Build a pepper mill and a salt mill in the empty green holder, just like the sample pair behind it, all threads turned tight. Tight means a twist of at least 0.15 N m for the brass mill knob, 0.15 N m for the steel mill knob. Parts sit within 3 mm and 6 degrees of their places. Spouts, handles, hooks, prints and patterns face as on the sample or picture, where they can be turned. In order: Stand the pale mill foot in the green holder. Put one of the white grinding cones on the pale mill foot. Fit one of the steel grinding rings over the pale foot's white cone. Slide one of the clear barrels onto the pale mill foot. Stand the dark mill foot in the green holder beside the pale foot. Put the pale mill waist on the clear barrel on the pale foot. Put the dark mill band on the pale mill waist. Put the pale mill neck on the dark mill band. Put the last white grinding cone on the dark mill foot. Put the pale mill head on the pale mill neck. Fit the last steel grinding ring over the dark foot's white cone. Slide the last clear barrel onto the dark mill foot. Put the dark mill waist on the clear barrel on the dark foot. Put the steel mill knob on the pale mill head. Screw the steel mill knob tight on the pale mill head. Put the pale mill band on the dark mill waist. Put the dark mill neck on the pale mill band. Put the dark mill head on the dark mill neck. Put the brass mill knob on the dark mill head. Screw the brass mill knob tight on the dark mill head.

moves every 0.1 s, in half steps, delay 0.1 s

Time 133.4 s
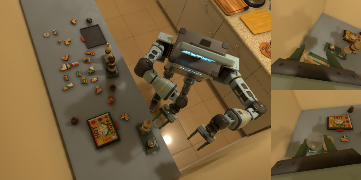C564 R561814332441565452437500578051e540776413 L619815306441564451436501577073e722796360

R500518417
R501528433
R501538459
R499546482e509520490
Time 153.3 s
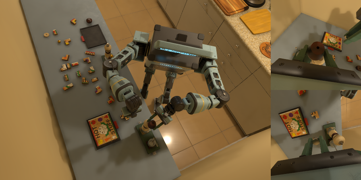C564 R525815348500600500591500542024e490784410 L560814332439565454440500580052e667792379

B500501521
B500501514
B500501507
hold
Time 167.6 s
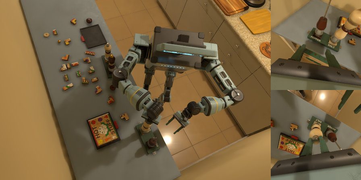C564 R552825344500600501579500439023e502785400 L595849339441564450435500576067e701812389

R498500500498614498500
R498500498498614498500e499486504
R500500498498612500500
R500500498498612500500
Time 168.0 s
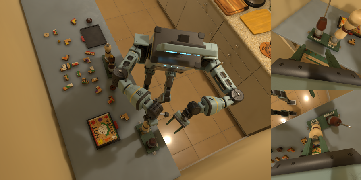C564 R552825344500600501506501400023e503783401 L595849339441564450435500576067e701812389

R500500500498612500500
R500500500498612500500e501484506
R500500500496614501500
R498500498496614501500
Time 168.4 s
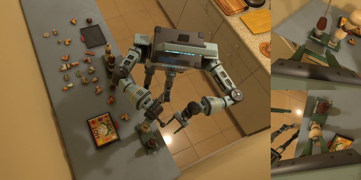C564 R552825344500600501430501429023e503780402 L595849339441564450435500576067e701812389

R498500498498614500500
R498500498498612500500
R500500500498614500500e505480505
R498500500498614500500
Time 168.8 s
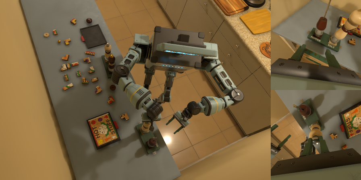C564 R552825344501600500400501506023e503777403 L595849339441564450435500576067e701812389

R498500500498612500500
R500500500500612500500
R500500500500612500500
R500500500500612500500e509480507
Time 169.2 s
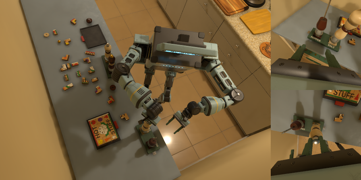C564 R552825344501600500439500579023e504774404 L595849339441564450435500576067e701812389

R500500500498612500500
R498500500498612500500
R498500498498614500500
R500500498498610500500
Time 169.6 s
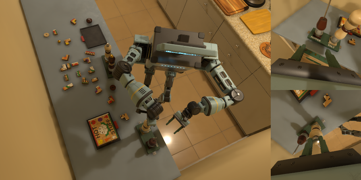C564 R552825344500600501519499598023e506770405 L595849339441564450435500576067e701812389

R500500498498574500500
R500500498498530500500
hold
hold
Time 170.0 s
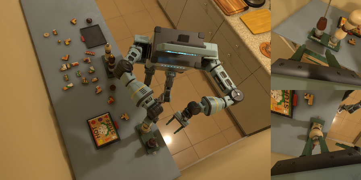C564 R552825344500600501559499580023e506769406 L595849339441564450435500576067e701812389

R498500500498500500511
hold
hold
hold
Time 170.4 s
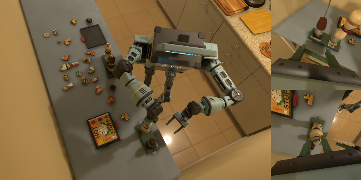C564 R552825344500600500559500580034e506769406 L595849339441564450435500576067e701812389

R502500500500496500500
R502500500500462500500
R500500500502416500500
R500500500502392502500e495512495
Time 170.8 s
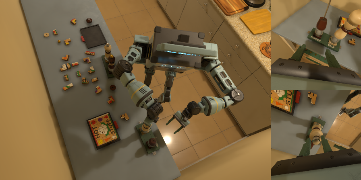C564 R552825344500600500532500595034e505771405 L595849339441564450435500576067e701812389

R500500500500390502500
R502500500500388500500
R500502500502388500500
R498500500502388502500
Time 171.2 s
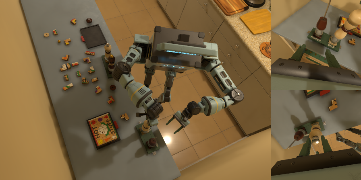C564 R552825344500600500450500587034e504774404 L595849339441564451435500576067e701812389

R500500500500388502500
R502500500500388500500
R500500500502388500500e497512496
R500502500502388502500
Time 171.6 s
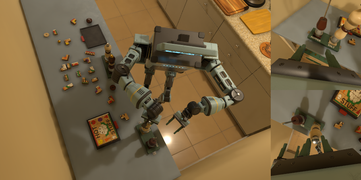C564 R552825344500600501402500521034e503778403 L595849339441564450435500576067e701812389

R502500500500386502500
R500500500500388500500
R500500502502388500500
R500500500502388500500e500506498
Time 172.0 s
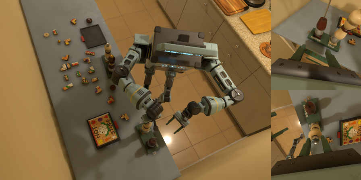C564 R552825344500600500420500440034e502781402 L595849339441564450435500576067e701812389

R500500500500388502500
R500500500500388502500
R500500500502388500500
R500500500502388500500
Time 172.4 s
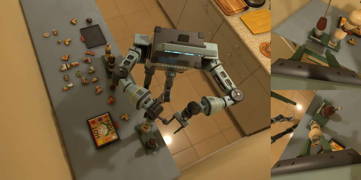C564 R552825344500600500492500400034e502783401 L595849339441564450435500576067e701812389

R500500500500388500500
R500500500500388500500
R500500500502388502500e504502497
R500502500502386502500
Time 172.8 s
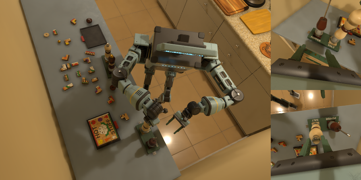C564 R552825344500600500570500428034e502785400 L595849339441564450435500576067e701812389

R502500500500386500500
R500502500500388500500
R500500500500388502500
R500500500502388502500
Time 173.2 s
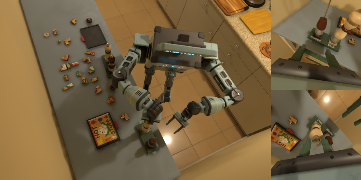C564 R552825344500600500600500505034e502787400 L595849339441564450435500576067e701812389

R500500500502390502478
R500500500500426500500
hold
R500500500500496500500
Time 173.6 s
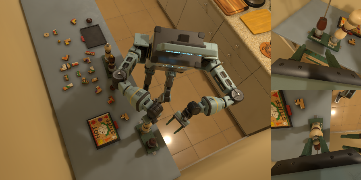C564 R552825344500600500583500556024e502789399 L595849339441564450435500576067e701812389

R500500500500502500500
R500500500500538500500e501488504
R500500500500584500500
R500500500500606500500
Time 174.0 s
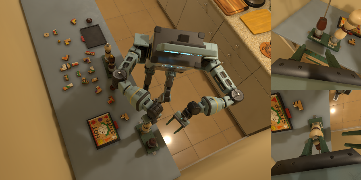C564 R552825344500600500596500528024e502787400 L595849339441564451435500576067e701812389

R500500500498610500500
R498500500498614500500
R498500500498614500500
R498500500498614500500
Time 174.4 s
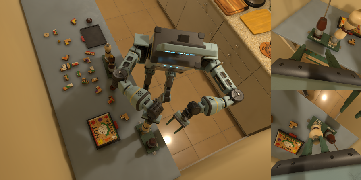C564 R552825344500600500585500447024e502786400 L595849339441564450435500576067e701812389

R500500500498612500500e501486504
R500500500498612498500
R500500500498612498500
R498500498500612498500
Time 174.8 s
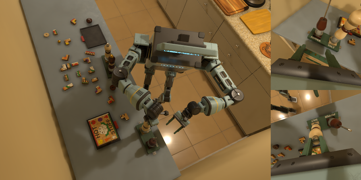C564 R552825344500600500517500401024e502784401 L595849339441564451435500576067e701812389

R500500498498612500500e501486506
R500500500498612500500
R500500500498612500500
R498500498498612500500
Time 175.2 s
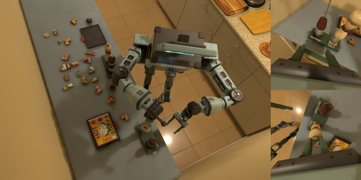C564 R552825344500600501437501422024e503781401 L595849339441564450435500576067e701812389

R498500498498614500500e501484506
R498500500498614500500
R500500500498614500500
R500500500498612500500
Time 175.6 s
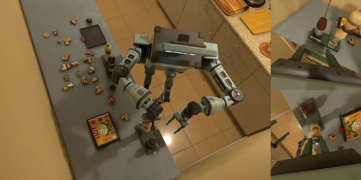C564 R552825344501600501400501496024e503779402 L595849339441564450435500576067e701812389

R500500500498612500500e505482505
R498500500498612500500
R498500500500614500500
R500500500500612500500
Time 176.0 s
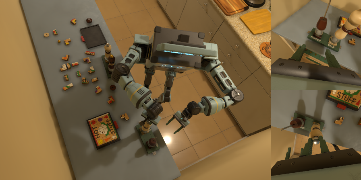C564 R552825344501600500431500572024e503775404 L595849339441564450435500576067e701812389

R500500500500612500500
R500500500498612500500e509476507
R500500498498614500500
R500500498498612500500
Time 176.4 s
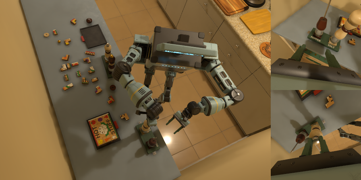C564 R552826344500600501508499600024e505771405 L595849339441564450435500576067e701812389

R498500498498610498500
R498500500498576500500
R498500500498530500500
hold
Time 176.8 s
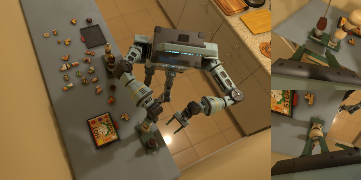C564 R552826344500600501559499581024e506769406 L595849339441564450435500576067e701812389

hold
R500500498
R500500498500500500510
hold
hold
